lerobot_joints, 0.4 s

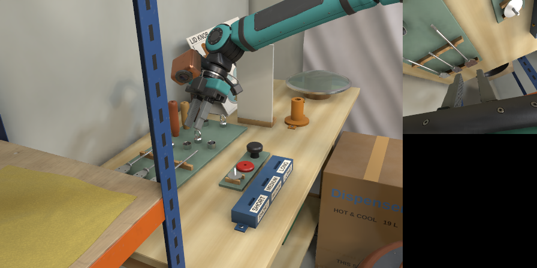R joints -14 5 108 43 66 -90, 652 293 137, -4 63 -77, -99 4 9, 26. Camera -19 897 545, 66 -61 -44, -70 -71 -6
{"j1.pos": -14.2, "j2.pos": 4.9, "j3.pos": 108.5, "j4.pos": 43.2, "j5.pos": 65.6, "j6.pos": -89.6, "grip.pos": 23}

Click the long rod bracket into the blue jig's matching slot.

{"j1.pos": -18.5, "j2.pos": 12.1, "j3.pos": 105.8, "j4.pos": 49.8, "j5.pos": 66.1, "j6.pos": -106.1, "grip.pos": 23}
